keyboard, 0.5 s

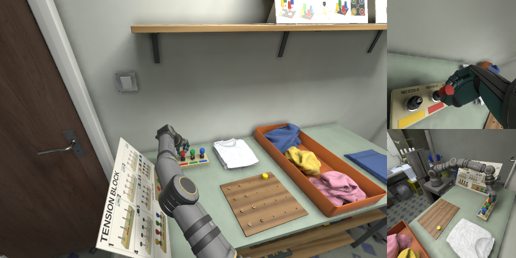R -59 590 655, 0 100 0, 64 0 77, 23, tips 13 21 105, 21 56 106, 5 57 106. Base. Camera 1482, 0 56 83, 100 0 0

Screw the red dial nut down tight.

> f1 s2 q51 z7 thumb -1 -3 0 index 0 3 0 middle 0 3 0
